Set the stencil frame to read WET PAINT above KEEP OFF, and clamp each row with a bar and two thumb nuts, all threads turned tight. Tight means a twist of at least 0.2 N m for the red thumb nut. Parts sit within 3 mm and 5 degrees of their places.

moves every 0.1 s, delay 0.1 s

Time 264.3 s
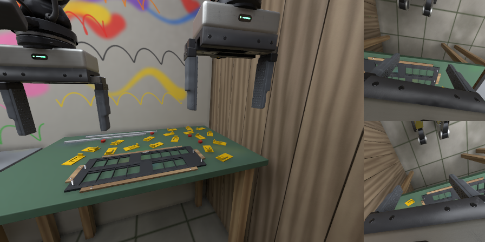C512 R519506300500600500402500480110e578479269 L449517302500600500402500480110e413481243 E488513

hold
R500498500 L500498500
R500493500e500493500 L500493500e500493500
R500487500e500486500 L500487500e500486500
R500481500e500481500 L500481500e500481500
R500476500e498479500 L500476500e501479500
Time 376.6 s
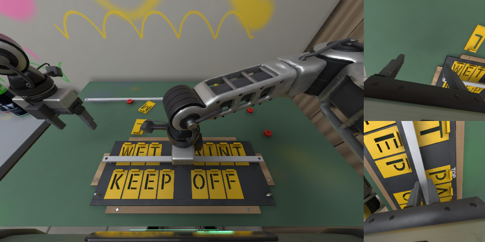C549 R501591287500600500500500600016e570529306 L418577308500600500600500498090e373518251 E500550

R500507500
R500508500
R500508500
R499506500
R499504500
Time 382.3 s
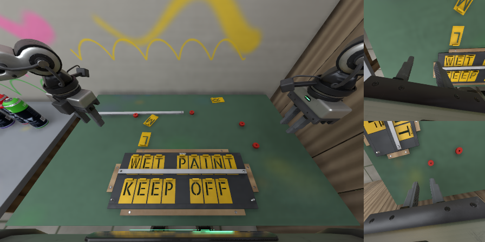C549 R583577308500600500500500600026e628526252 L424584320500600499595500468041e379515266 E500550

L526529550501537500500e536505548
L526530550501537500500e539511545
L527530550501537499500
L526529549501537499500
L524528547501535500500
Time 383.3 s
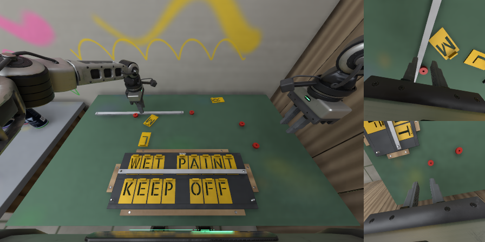C549 R583577308500600500500500600026e628526252 L448614365500600499505499400031e422534303 E500550

hold
hold
R499506507500492500503 L499507501500501500500
R498513515500482500508 L499514502
R496521525500472500500 L500516501
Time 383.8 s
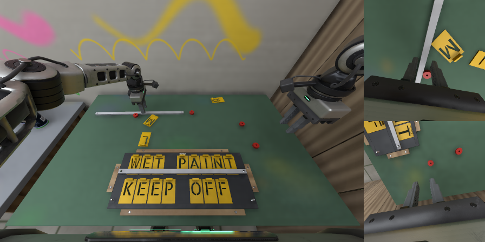C549 R583578309500600500496500600028e628526253 L449616367500600500502500400031e424536304 E500550

R495526532500464500506 L500513500
R494530536500458500500 L500509500
R494533538500455500500 L500506500500500500469
R494534540500454500500e482507534
R494533539501454501500e480506533
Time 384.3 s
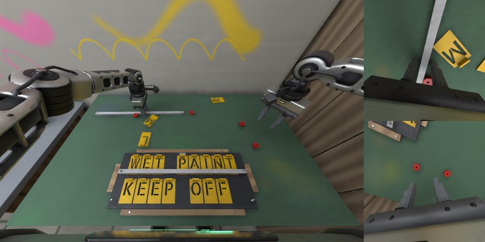C549 R581590324500600499441501581040e622529267 L449622367500600500501500400031e426540304 E500550

R494530538501456501500
R494529534501460500500
R495529528501468500500
R497527520501477500500
R499517511501487500500
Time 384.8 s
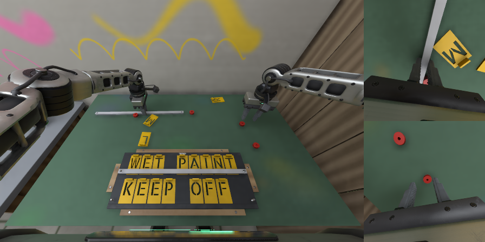C549 R578607343500600499401500516040e611534283 L449622367500600500502500400016e426540304 E500550

hold
L500496500
L500490500
L500477501
L501468498
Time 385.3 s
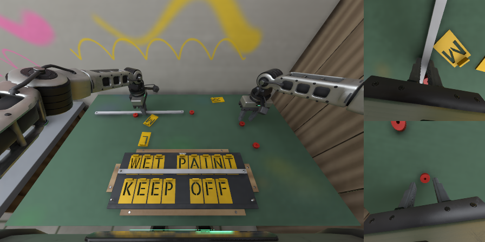C549 R577613347500600500400500500040e608537285 L449620367500600500502500400016e425539304 E500550

L505469490
L512479479
Re500499500 L519487466e481478493
L525491456
L530492448
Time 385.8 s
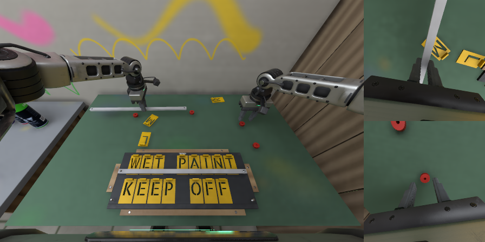C549 R577612347500600500400500500040e608536285 L454608359500600500502500400016e417528302 E500550

L532493445
L533494444
L533495444
L533497443e509490503
L533498443e514490505
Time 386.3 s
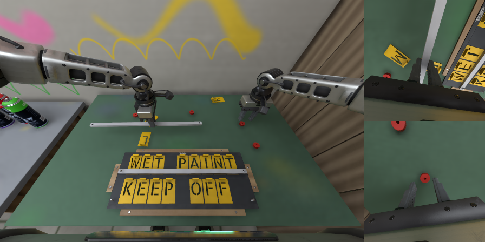C549 R577612347500600500400500500040e608536285 L470604330500600500502500400016e412520299 E500550

L533499444500501500500
L533501444
L533502444
L532504443
L532505443e546506510
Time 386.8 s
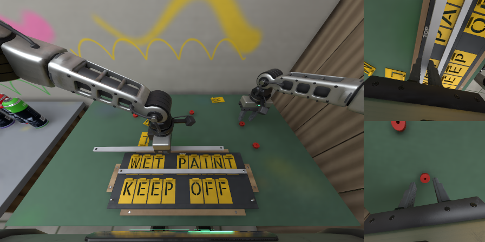C549 R577613347500600500400500500040e608536285 L488605300500600501501501400016e423518303 E500550

L533505444e549509509
L531506447499501500500e552513505
L528507452e549513502
L522510461
L516514472
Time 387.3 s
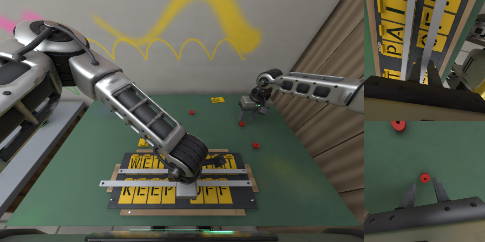C549 R577613347500600500400500500040e608536285 L503608274500600500500500400016e449523307 E500550

L508513486
L502509496
L499504500
hold
hold
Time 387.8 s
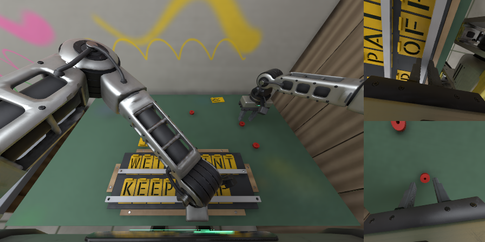C549 R577613347500600500400500500040e608536285 L508614264500600500500500400016e458529306 E500550

R499506500 L500503500500500501500
R499511501 L500506500500500502500
R499514501 L500507500
R500512500 L500506500
R500510499 L500507500
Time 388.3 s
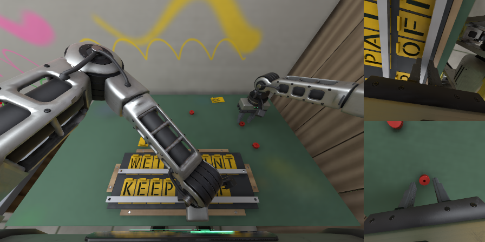C549 R577616347500600500400500500040e607538286 L508616264498600500500500400016e459530306 E500550

R500509500 L500508499500500501500
R500508500 L500508500
R500506500 L500506500
R500504500 L500504500
R500503500500500500460 L500503500500500500510
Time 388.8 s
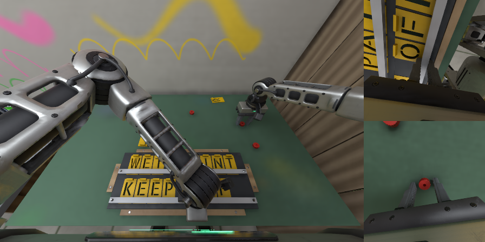C549 R577621347500600500400500500040e606540286 L508620264498600500500500400016e460533306 E500550

L500503500500500500509
hold
hold
R500499501 L500498499
R500496501 L500484499
R500490500 L498470501500499501500
